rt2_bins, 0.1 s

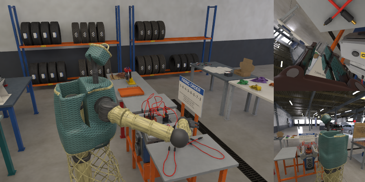R 879 -239 154, 84 21 -50, -41 85 -33, 28. Base. Camera -280 -1453 1128, 39 84 -37, 90 -43 -1

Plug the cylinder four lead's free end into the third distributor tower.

0 137 125 122 142 129 117 191 128 128 128
